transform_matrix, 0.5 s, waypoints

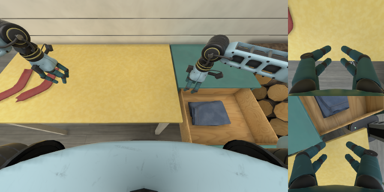R 422 -243 946, -1 -1 -100, -94 35 0, 48, tips 19 -32 131, 19 32 131, -19 32 131, -19 -32 131. L 435 411 990, 0 0 -100, 0 -100 0, 23, tips 18 20 131, 19 -20 131, -19 -20 131, -19 20 131. Base. Head 0 62. Camera 118 0 1402, 47 0 -88, 0 -100 0
right matrix: -0.354 -0.935 -0.007 0.422 -0.935 0.354 -0.005 -0.243 0.008 0.005 -1.000 0.946; gripper: 0.048; thumb: 0.019 -0.032 0.131; index: 0.019 0.032 0.131; middle: -0.019 0.032 0.131; ring: -0.019 -0.032 0.131
left matrix: 1.000 0.002 0.004 0.435 0.002 -1.000 0.002 0.411 0.004 -0.002 -1.000 0.990; gripper: 0.023; thumb: 0.018 0.020 0.131; index: 0.019 -0.020 0.131; middle: -0.019 -0.020 0.131; ring: -0.019 0.020 0.131
base: 0.000 0.000 0.000
head: -0.001 1.082

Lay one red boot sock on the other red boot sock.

right matrix: -0.089 -0.996 0.000 0.456 -0.996 0.089 -0.005 -0.178 0.005 -0.001 -1.000 0.951; thumb: 0.019 -0.033 0.131; ring: -0.019 -0.033 0.131
left matrix: 1.000 0.002 0.004 0.435 0.002 -1.000 0.000 0.412 0.004 0.000 -1.000 0.990; thumb: 0.019 0.020 0.132
